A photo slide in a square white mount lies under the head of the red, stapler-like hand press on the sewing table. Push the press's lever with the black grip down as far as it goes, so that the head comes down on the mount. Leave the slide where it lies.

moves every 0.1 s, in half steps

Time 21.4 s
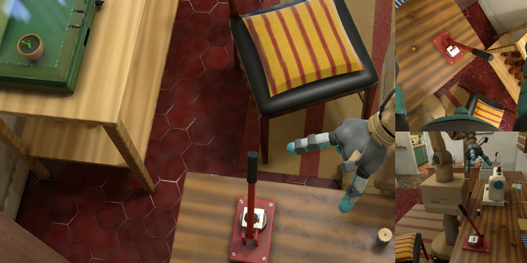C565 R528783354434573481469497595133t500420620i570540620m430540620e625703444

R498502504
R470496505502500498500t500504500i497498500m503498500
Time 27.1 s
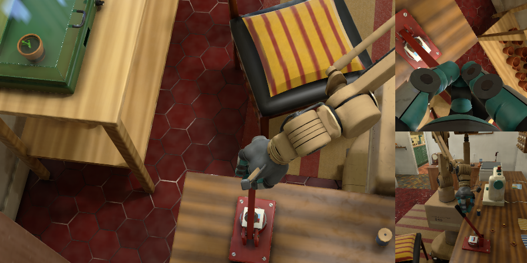C565 R489835373442582497473485595004t500487620i510506620m490506620e605746421

R513556579500500496500
R513562575500500494500
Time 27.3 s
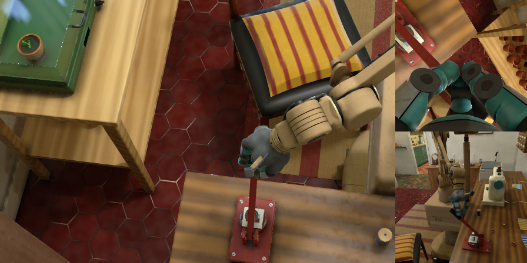C565 R490840381443582496473486595004t500487620i510506620m490506620e606746421

R514568569502500494500
R512572564502502494500m498501501
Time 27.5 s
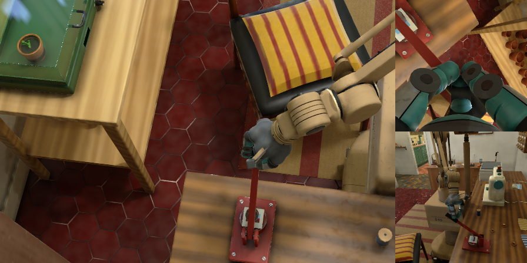C565 R492847388444583497473486595004t500487620i510506620m490506620e604746421

R510578556500502494500
R508582550500500494500
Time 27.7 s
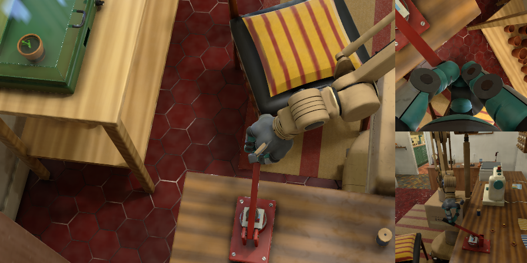C565 R493853393445584497473486595004t500487620i510506620m490506620e599747420

R506586542500500492500m497502501
R507588534
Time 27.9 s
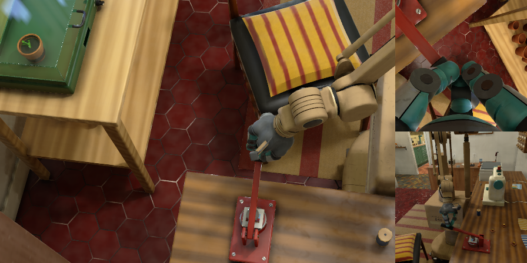C565 R494861397447585497473486595003t500487620i510506620m491505620e591748418

R505580526500500494500m496502502
R503568520
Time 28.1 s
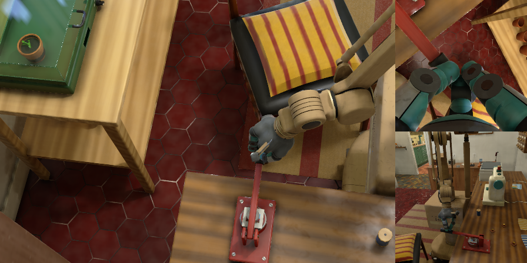C565 R495872401448586497472487595003t500487620i510506620m491505619e581750417

R501552514
R500538510m495503502
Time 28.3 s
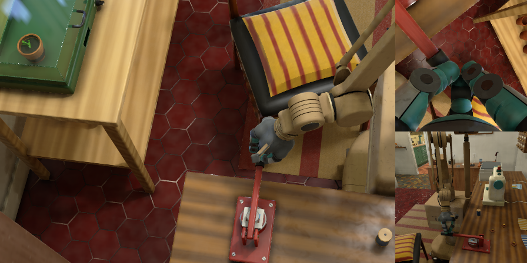C565 R495878402449586497472487595003t500487620i510506620m491505620e574753416

R500528506
R498522504m494503503
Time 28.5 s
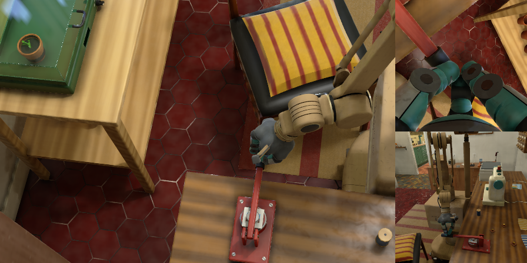C565 R495880403449586497472487595003t500487620i510506620m491505620e571754416

hold
Rm492505504
R496514500m491505504
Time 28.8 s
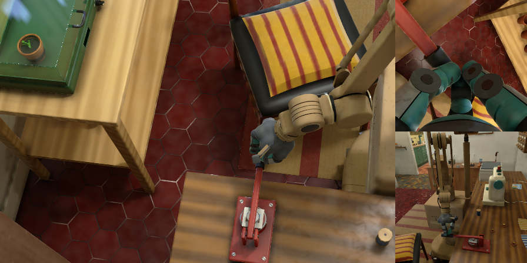C565 R496881403449586497473487595001t500488619i511506621m493504619e570754416

R496514500500500498500m490506505
R496510498t500497501i501501500m488507505
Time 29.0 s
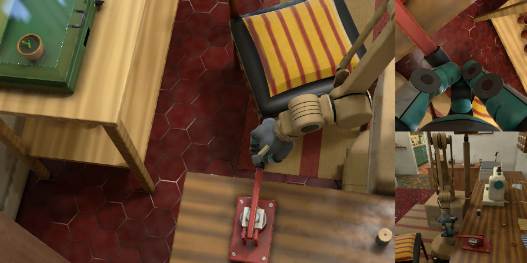C565 R496881403449586497473487595001t500488619i511506621m493504619e570754416

R494482492t500492501i504502502m484509507
R493446484500502498500t500490501m483510508
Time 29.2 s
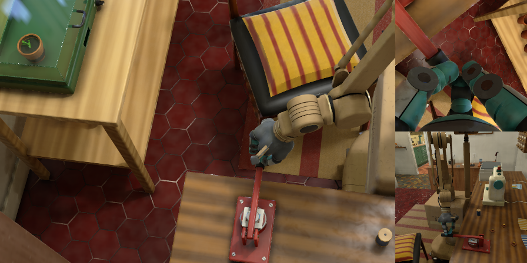C565 R495879402450586497472487595006t500486619i511506621m489506621e573753416

R491414476500502500500t500494500m485509506
R489400470500500504500t500499500
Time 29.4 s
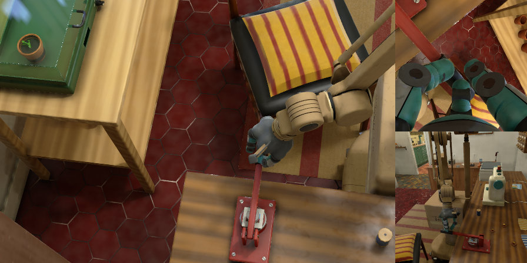C565 R494870399450587498473487595018t500480620i513508622m480511625e584749417

R486400457500498506500
R484402447498500508500m498501501
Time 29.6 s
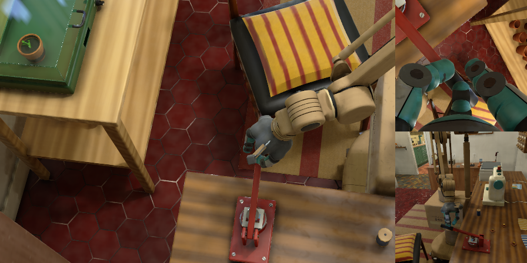C565 R493857393448586498473486595022t500481620i514508623m476514626e595747418

R482408435498500508500m501499500
R481416427500500508500m503498499
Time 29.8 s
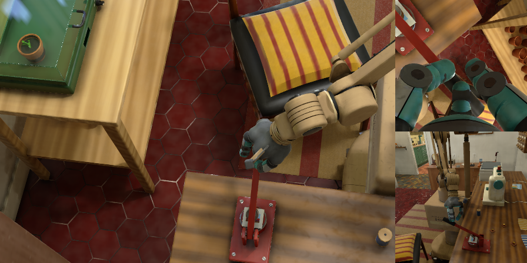C565 R492849388447585498474486595021t500481620i514508623m476514626e602747420

R477426417500500506500m505497498
R477434411498500506500m506497498
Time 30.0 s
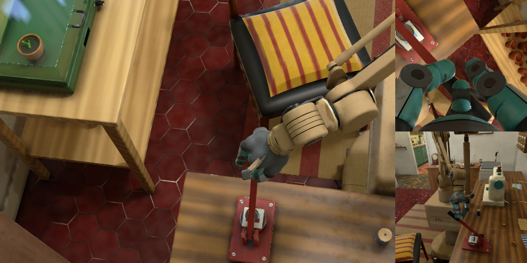C565 R489839377445583498474485595018t500481620i515508623m481511625e604746420

R477440407m505497498
R481440407t500498500i502501499m502499497
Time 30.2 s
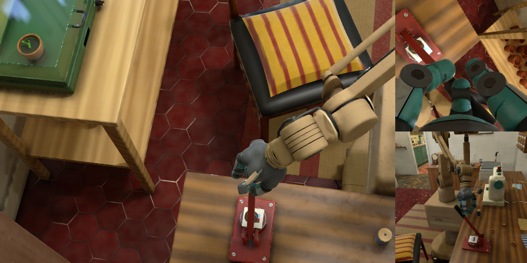C565 R487833367444583498475485596016t500481620i515508623m484510623e603747419

R491426422t500495500i506504498m495503494
R506408444t500492500i510506497m489506493
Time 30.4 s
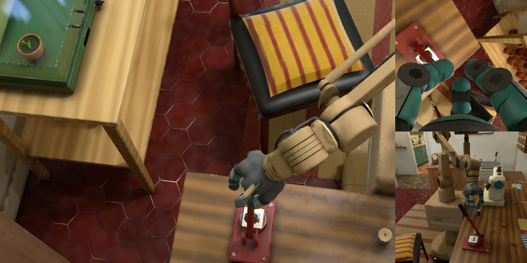C565 R487825359444583498475485596017t500479620i515509621m484509620e602747419

R519396473t500489500i512507498m487508498
R524394491t500488500i513508499m487507501
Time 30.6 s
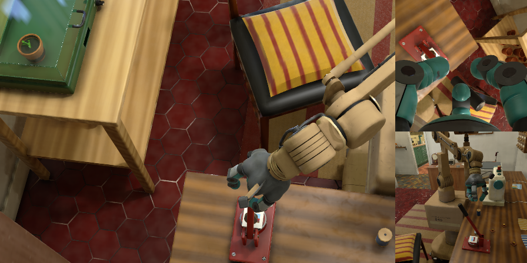C565 R489813356444583498474485596032t500473620i522512619m477513618e605746420

R524410503t500488500i513507500m489507502
R522432509t500488500i513507500m489506501
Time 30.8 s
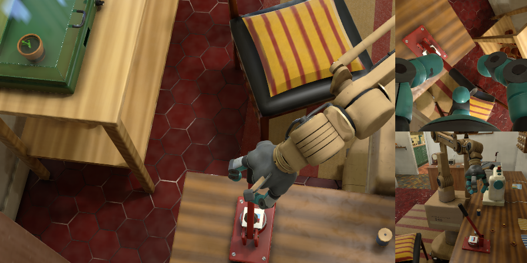C565 R492804356444583498474485596046t500466620i528516619m471517619e609746423

R512462508t500488500i512507501m489506501
Rt500488500i512507500m489507500
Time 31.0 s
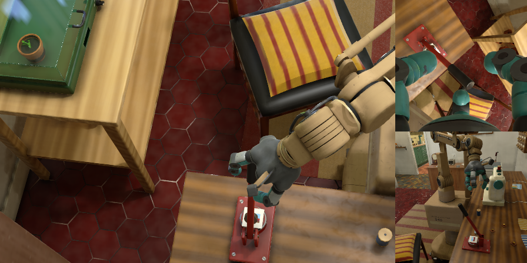C565 R493801357444583498474485596060t500459620i535520620m465520619e611747425

Rt500488500i512507500m489507500
Rt500488500i512507500m488507500
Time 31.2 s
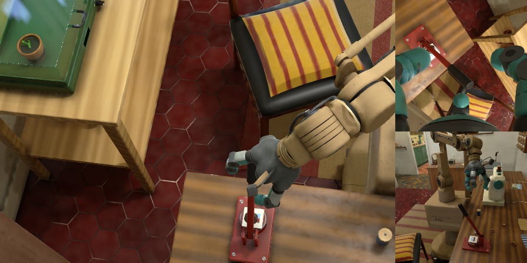C565 R493801357444582498474485596071t500453620i539523620m461523619e611747425

Rt500488500i511507500m488507500
Rt500488500i511507500m488507500
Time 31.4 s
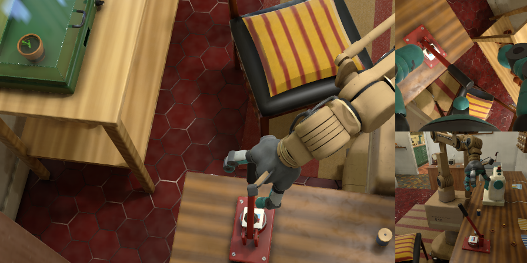C565 R493801357443582498474485596089t500445620i547527620m453527620e611747425

Rt500488500i511506500m489507500
Rt500488500i511507500m489506500
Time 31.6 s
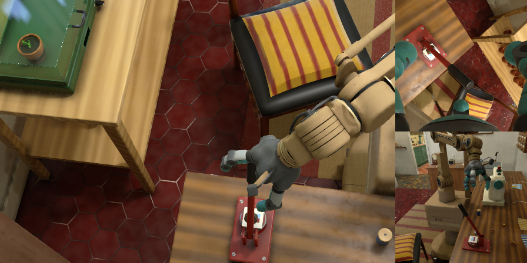C565 R493801357443582498474485596103t500438620i553531620m446531620e611747425

Rt500488500i511507500m489506500
Rt500488500i511506500m489506500
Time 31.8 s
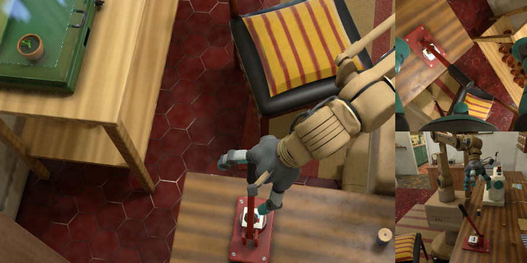C565 R493801357443582498474485596118t500431620i560535620m440535620e611747425

Rt500488500i511506500m489506500
Rt500493500i508505499
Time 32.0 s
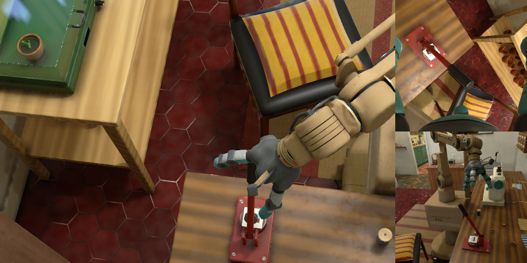C565 R493801357443582498474485596133t500423620i567539620m433539620e611747425

Rt500495499
Rm499501500
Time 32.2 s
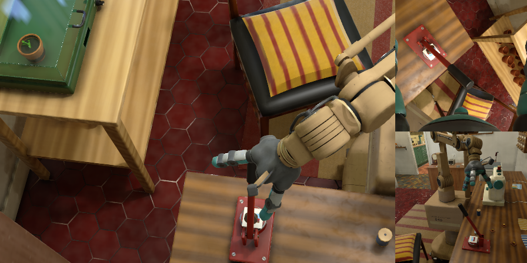C565 R493801357443582498474485596133t500421620i569540620m431540620e611747425

hold
Rt500499500
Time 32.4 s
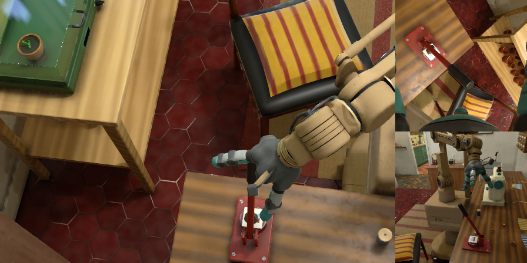C565 R493801357443582498474485596133t500420619i569540619m430540620e611747425

hold
hold
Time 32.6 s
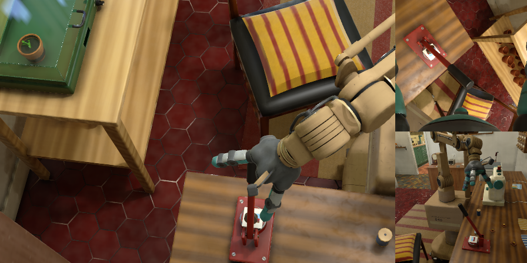C565 R493801357443582498474485596133t500419619i570540619m430540620e611747425

hold
hold
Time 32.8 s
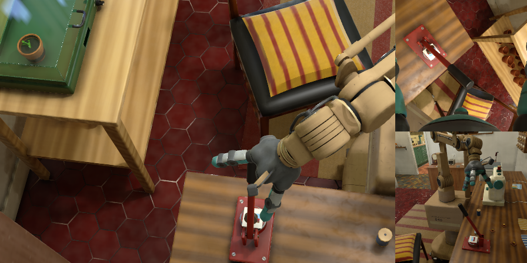C565 R493801357443582498474485596133t500419619i570540619m430540620e611747425

done
